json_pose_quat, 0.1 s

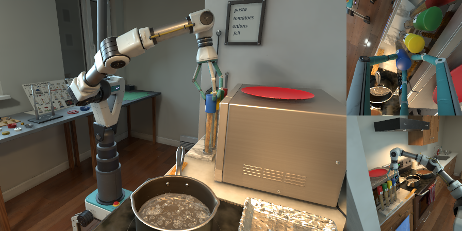R 705 -115 1196, 19 -1 -98, 98 -2 19, 46, tips 0 -28 197, 22 18 198, -27 17 199. Base. Camera 949 -995 1384, -41 86 -29, 90 43 2
{"arm": {"position": [0.705, -0.115, 1.196], "rotation": [0.069, 0.710, 0.698, 0.066], "gripper": 0.046, "thumb": [0.000, -0.028, 0.197], "index": [0.022, 0.018, 0.198], "middle": [-0.027, 0.017, 0.199]}, "base": [0.000, 0.000, 0.000]}

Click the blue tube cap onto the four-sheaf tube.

{"arm": {"position": [0.697, -0.120, 1.222], "rotation": [0.070, 0.709, 0.698, 0.067], "gripper": 0.047, "thumb": [0.000, -0.027, 0.196], "index": [0.024, 0.019, 0.198], "middle": [-0.029, 0.018, 0.199]}}
